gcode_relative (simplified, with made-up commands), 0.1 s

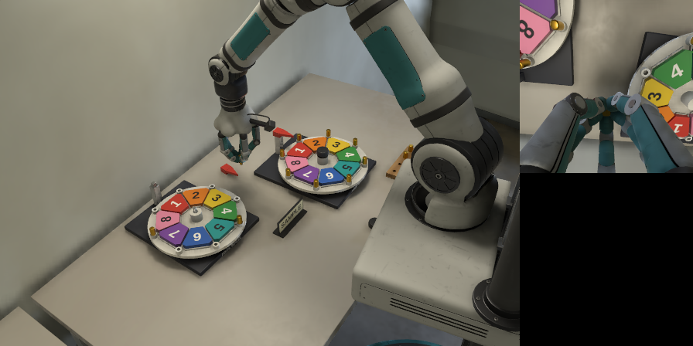R 577 -137 133, -1 -1 -100, 85 53 -1, 6, tips 0 -10 146, 10 -3 146, 7 9 146, -7 10 146, -11 -3 146. Base. Camera 13 726 912, 40 -67 -63, -89 -46 -7

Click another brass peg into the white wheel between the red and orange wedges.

G91 G1 X23.4 Y17.5 Z-0.8 A0.0 B0.0 C-0.3 S20.5
